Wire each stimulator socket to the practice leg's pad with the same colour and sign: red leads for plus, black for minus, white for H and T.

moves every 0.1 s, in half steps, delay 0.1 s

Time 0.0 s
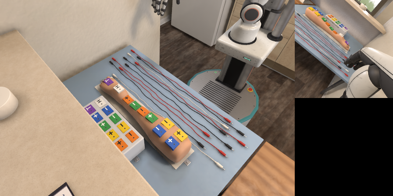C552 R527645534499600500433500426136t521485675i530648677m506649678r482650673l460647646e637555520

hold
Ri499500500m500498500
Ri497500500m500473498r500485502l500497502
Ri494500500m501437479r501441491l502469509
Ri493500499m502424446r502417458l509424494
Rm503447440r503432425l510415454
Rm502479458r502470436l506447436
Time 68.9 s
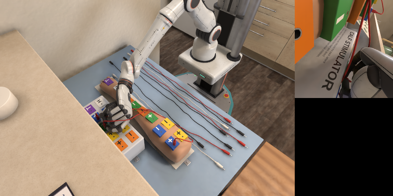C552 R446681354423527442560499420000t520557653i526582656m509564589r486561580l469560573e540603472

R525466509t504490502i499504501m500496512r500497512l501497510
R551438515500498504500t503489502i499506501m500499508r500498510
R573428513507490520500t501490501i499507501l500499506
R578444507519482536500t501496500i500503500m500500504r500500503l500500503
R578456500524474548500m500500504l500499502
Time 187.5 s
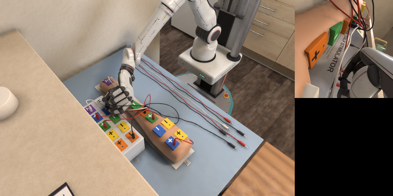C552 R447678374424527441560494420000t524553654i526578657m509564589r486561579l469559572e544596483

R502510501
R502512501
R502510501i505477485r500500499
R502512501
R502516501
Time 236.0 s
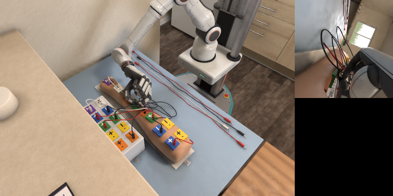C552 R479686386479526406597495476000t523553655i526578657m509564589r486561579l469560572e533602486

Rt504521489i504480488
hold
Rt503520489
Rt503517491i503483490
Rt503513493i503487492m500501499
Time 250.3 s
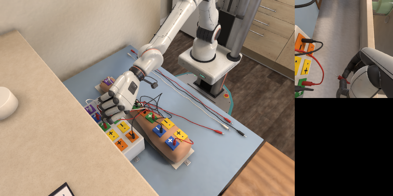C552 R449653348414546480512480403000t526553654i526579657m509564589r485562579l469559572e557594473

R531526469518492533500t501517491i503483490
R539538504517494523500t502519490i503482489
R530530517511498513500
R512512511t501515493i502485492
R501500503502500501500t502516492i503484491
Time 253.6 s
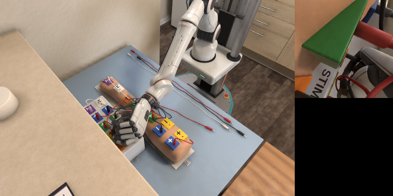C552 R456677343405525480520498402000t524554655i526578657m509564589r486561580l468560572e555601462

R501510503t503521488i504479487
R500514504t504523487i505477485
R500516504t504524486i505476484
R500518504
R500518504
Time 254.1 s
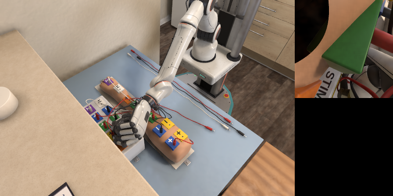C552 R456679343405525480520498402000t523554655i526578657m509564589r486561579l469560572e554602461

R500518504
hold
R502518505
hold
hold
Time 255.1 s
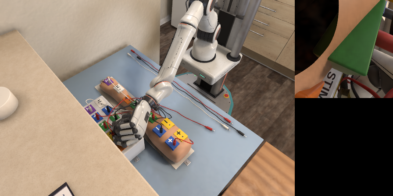C552 R456680343405525480520498402000t523554655i526579657m509564591r486560581l469559573e554602461

R551436499497500498500t501491501i499509500m500499506r500497511l501498506
R576408495487496486500t500491501i499508501m500500503l500499503
R588412495479494472500t500497500i500503500m500500503r500500503l500500502
R598422500474494460500m500500503r500500502
R609438506473492455500i500499500m500500503l501500502
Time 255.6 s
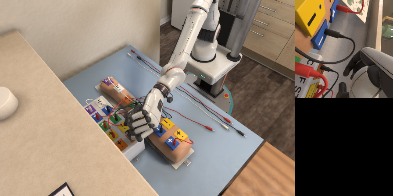C552 R474663342410535474522485404009t524545655i525588656m509562601r486557593l469556582e563594470

R611450514476492452500m500500503l501500502
R613466520482494451500m500500503
R610478525485496450500l500499502
R612488529487496449500
R610498532492498449500
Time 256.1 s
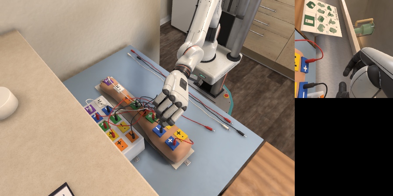C552 R505655345434564460514458410008t524545654i525588657m509562605r486557594l470555584e575585488

R613508536495500447500
R609518539500502447500
R598524537502502451500
R568518527503502467500
R533510514503500483500
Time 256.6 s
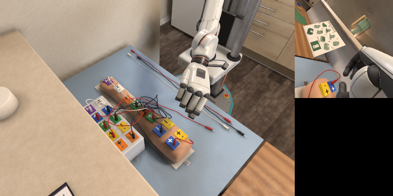C552 R535660354467585458493453412008t524545654i525588657m509562605r486557594l470555585e582582502

R518506505503500490500
R513506505502500492500
R512504507502500492500
R514504508501500494500
R512504507501500494500
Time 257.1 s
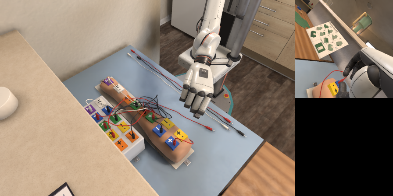C552 R540662356474588459489456411008t524545654i525588657m509562605r486557594l470555585e583582504

R512504507501500494500
R512502507501500494500
R512504507501500494500
R510504506501502494500
R509506508501502494500
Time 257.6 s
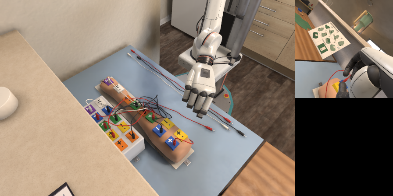C552 R543664357479589461486457411008t524545654i525588657m509562605r486557594l470555585e583582505

R509506508501502494500
R509504508501502494500
R511504509501502494500
R512506507501502494500
R521516512504504489500
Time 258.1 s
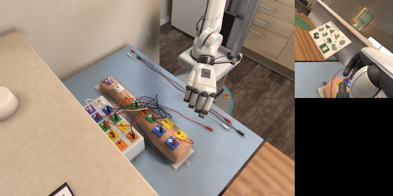C552 R547666359484591462483459410008t524545654i525588657m509562605r486557594l470555585e584582506

R533526519507508483500
R539532520509508480500
R541538521510510478500
R547554527516514472500
R553574532520520465500
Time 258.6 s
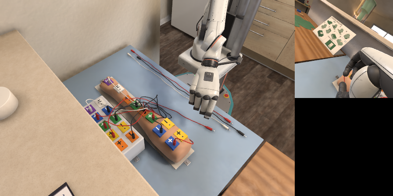C552 R557675364499595469470470409008t524545654i525588657m509562605r486557594l470555585e584582507

R547586531522524464500
R535590527525524468500
R522586522521522475500
R513578517517518482500
R506546510509510492500
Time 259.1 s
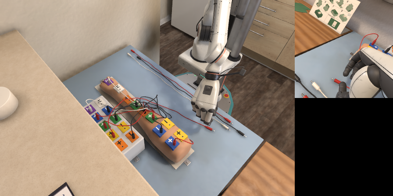C552 R568699372521597486447500415008t524545654i525588657m509562605r486557594l470555585e583582498

hold
hold
hold
R499498502
hold
R495508493
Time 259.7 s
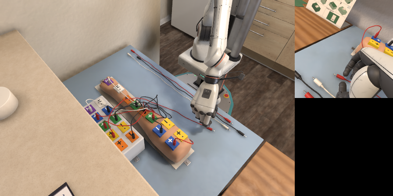C552 R569703372523597489445503417008t524545654i525588657m509562605r486557594l470555585e582583495

R489528471
R487540463
R489536478
R494528494
R497526501
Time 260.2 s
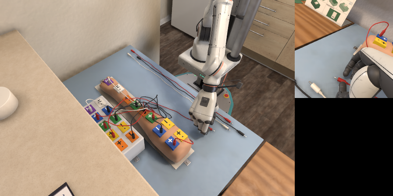C552 R567710366523597489445504417008t524545654i525588657m509562605r486557594l470555585e580585485

R499520502
hold
hold
Rt500504500i500497501
hold
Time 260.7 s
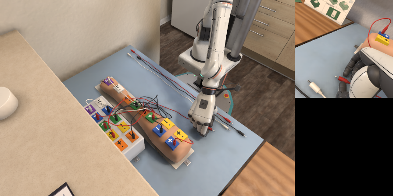C552 R567713366523597488445503417008t525546654i525587656m509562605r486557594l470555585e580586482

Ri500496501
Rt500503501i500496501
Ri500496501
Rt499503501i500496501
Rt499503500i500496500
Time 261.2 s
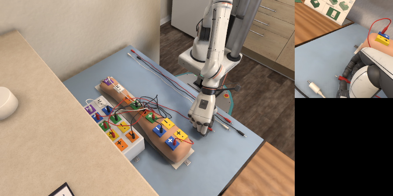C552 R567713366523597488445503417000t525550654i526581656m509562605r486557594l470555585e580586482

Rt500500499i500499499
Rt500504497i501496497m500500497r500501497l501501497
Rt501508496i502492496m500499495r500500496l501501496
Rr500500496
Rt501508497i501492497m500500495r500500496l501501496
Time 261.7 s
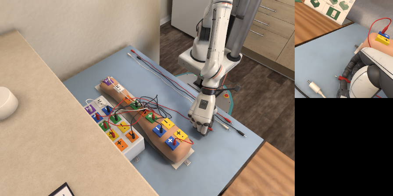C552 R567714366523597488445503417000t525552653i526579655m509562602r486557591l470556582e580586482

Rt501508497m500500495r500500496
Rt501509497i501492497r500500496l501501497
Rm500500496r500501496l500501497
R494490506t502513494i502488494m500500496r499501496l500501497
R483458506t502517492i503484492m500500496r499501496l500501497
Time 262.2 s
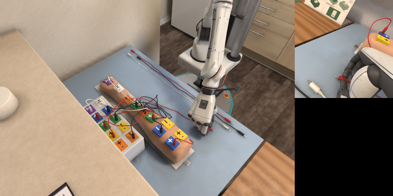C552 R567714366523597488445503417000t525553653i526579655m509562595r487557585l470557577e580586482

R476430505497494505500t502515493i503485492m500501496r499501497l500501497
R478426502491482516500t502517492i503484491r500501497
R482438499488472525500i502485492m500502498r500502498l500501498
R484444496487468532500
R485446494486468533500t503518491i503483490r499502499
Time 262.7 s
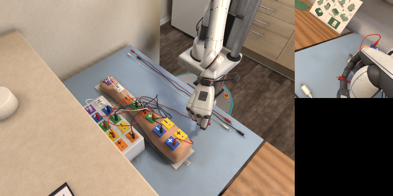C552 R561699366514598485455493411000t525553654i527578656m509563590r486559580l469559573e581583492

R484444491487470536500r499502499
R484446491488472534500
R485446489487472536500
R483448490488474537500
R481450489488476537500
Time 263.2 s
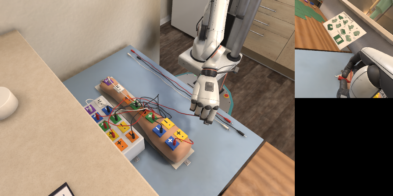C552 R555685363486595473488472405000t525553654i527578656m509564589r485561579l469560572e582582500

R480450486489476540500
R480450486490478542500
R479452484490480542500
R478456483490482542500
R476456482492484543500
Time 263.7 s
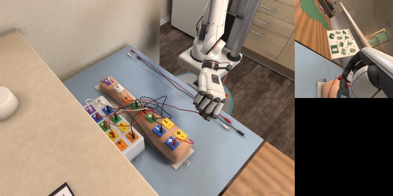C552 R548671358459581459521464409000t525553654i527578656m509564589r485561579l469560572e583582504

R472456480493484544500
R472460477495486545500
R468464475495488545500
R464468470496488548500
R456474464497488554500
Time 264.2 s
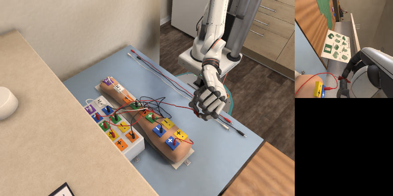C552 R540658351436557447547474416000t525553654i527578656m509564589r485561579l469560572e583582503

R455490461502490554500
R459518463504492546500
R469528473505496532500
R485518489501498514500
hold
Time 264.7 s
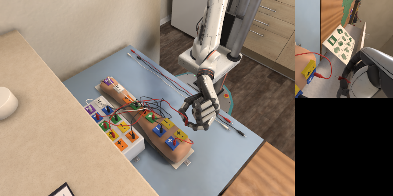C552 R528657341423527443559500420000t525553654i527578656m509564589r485561579l469560572e579584490

Rt503516492i502485491
R500498504500500500500t502512494i501488494m500501499r500501499l500500499
Rt502508497i500493497m500501498r500501498
Rm500500499r500501499
Rl501500500
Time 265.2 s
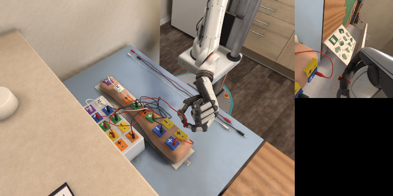C552 R528658341423526442560500420000t525553654i526578656m509565588r486561579l468560571e579584490

Rt502508496l501500501
hold
R501500503
R501528503495500497500
R500570500490500494500
